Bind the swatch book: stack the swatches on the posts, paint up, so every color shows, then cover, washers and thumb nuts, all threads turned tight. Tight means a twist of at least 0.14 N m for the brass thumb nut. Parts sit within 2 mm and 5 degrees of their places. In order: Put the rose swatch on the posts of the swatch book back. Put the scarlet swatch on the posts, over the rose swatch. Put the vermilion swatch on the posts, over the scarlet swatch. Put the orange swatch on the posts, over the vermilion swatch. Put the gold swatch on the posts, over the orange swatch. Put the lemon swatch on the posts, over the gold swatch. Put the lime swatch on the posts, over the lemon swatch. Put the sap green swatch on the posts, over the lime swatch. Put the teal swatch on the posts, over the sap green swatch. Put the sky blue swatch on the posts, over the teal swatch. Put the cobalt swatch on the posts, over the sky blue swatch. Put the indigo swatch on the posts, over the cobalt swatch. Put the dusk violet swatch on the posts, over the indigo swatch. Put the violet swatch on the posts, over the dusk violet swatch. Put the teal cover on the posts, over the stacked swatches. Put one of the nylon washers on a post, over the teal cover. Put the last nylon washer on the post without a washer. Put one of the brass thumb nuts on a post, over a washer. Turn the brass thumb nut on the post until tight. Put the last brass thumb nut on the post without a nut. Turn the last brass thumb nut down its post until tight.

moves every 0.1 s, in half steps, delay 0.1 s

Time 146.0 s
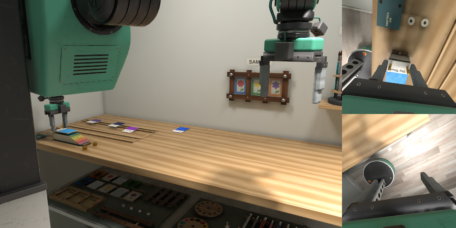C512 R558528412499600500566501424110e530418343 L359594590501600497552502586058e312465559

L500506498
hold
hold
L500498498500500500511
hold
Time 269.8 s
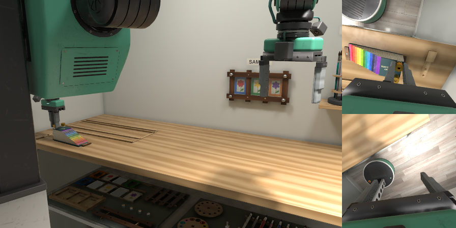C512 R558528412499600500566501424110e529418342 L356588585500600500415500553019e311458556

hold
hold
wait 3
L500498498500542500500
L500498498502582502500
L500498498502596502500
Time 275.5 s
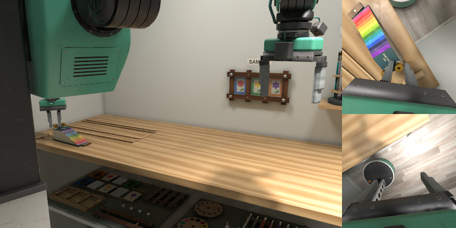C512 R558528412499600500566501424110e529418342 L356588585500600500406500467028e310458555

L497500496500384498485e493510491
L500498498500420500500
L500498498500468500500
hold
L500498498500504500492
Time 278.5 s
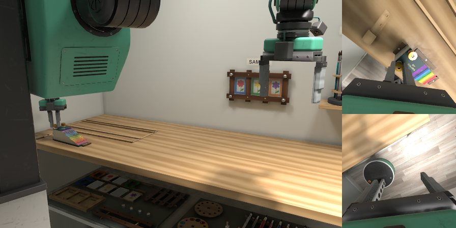C512 R558528412499600500566501424110e529418343 L356588585500600500600500492019e315453560

L500498498502616502500e505498503
L500498498500580500500
L500498498500532500500
hold
hold
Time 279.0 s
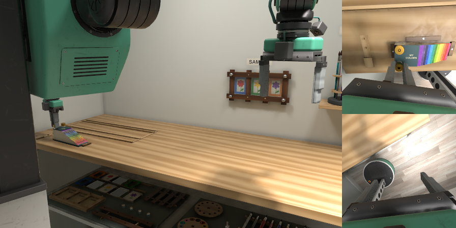C512 R558528412499600500566501424110e529418342 L356588585500600500572500430019e316452561

L500498498500500500510
L500498498500500500509
hold
hold
L500498498500480500500
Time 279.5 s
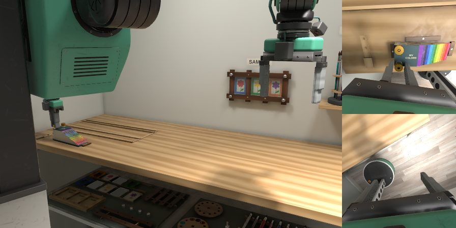C512 R558528412499600500566501424110e529418342 L356588585500600500572500430028e316452561

L500498498500434500500
L498500498500398498500
L498500498500384498500
L500498498500380500500e491508493
L500498498500382500500
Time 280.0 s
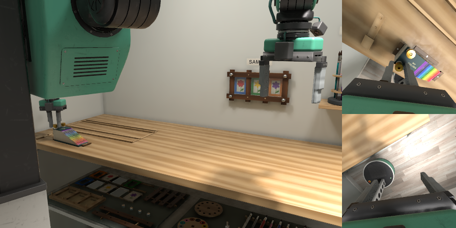C512 R558528412499600500566501424110e529418342 L356588585500600500600500500028e316453560

L500498498500382498500
L498498498500380498500
L500498498500380498500e490510489
L500498498500380498500
L500498498500380498500
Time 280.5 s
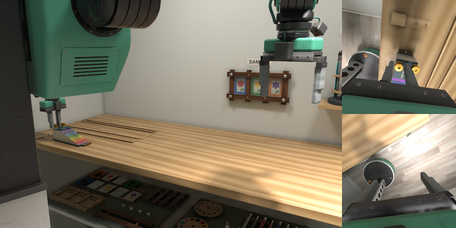C512 R558528412499600500566501424110e529418343 L356588585500600500543500590028e313455558

L498498498498382500500
L500500498498382498500
L500500498500380498500e491508491
L500498498500380500500
L500498498500380498500
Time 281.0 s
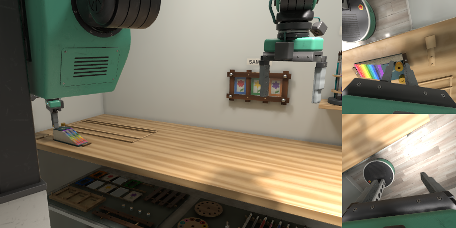C512 R558528412499600500566501424110e529418342 L356588585500600500437500578028e312456557

L497498496500382498500
L498498498500382498500e495508495
L500498498500380498500
L500500498500382498500
L500500498500382498500e495510495
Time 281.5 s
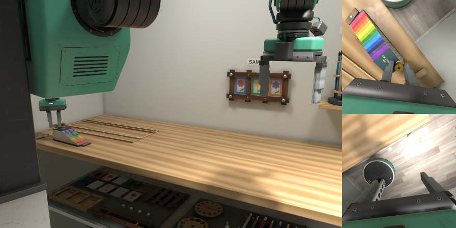C512 R558528412499600500566501424110e529418343 L356588585500600500403500477028e310458555

L500498498500380498500
L500498498500400498485
L498498498500446500500
L498498498500484500500
L500498498500498500500
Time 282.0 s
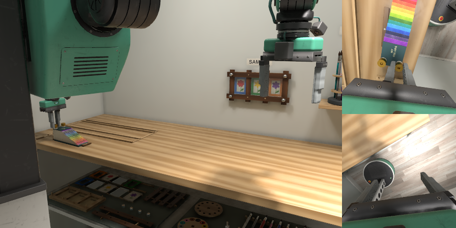C512 R558528412499600500566501424110e529418343 L356588585500600500449500414020e309459554

L500498498500518500492e500504500
L500500498500566500500
L500500498500604502500
L500500498500616502500e503496504
L500500498500618502500
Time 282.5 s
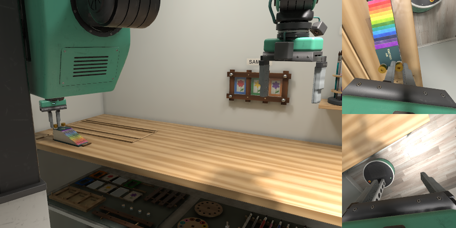C512 R558528412499600500566501424110e529418343 L356588585500600500412500453019e310458555

L500500498500620502500
L500500498500620502500
L500500498500618500500e503496504
L500500498500618502500
L500500498500620502500
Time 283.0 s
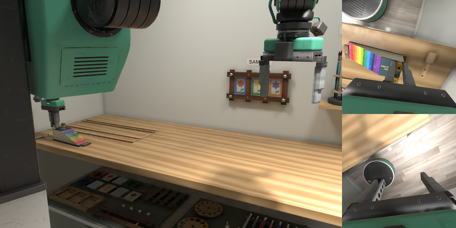C512 R558528412499600500566501424110e529418343 L356588585500600500419500559019e311457556

L500500498500620502500
L500500498500618502500
L500500498502618502500e505496505
L500500498502620500500
L500500498500620500500
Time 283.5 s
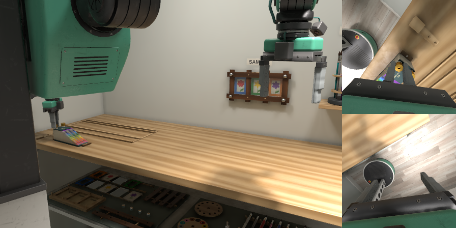C512 R558528412499600500566501424110e529418343 L356588585500600500519500598019e313455558

L500500498500618502500e503498504
L500500498502620502500
L500500498502620502500
L500500498500618502500
L500500498500618500500e505498505
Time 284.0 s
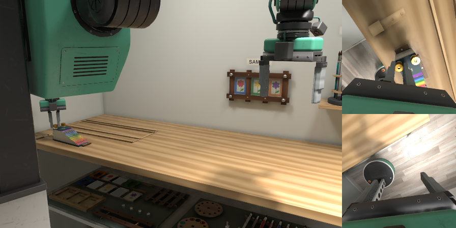C512 R558528412499600500566501424110e529418343 L356588585500600500597500526019e315454559

L500500498500620500500
L500500498500620502500
L500500498502600502500
L500498498500554500500
L500498498500516500500
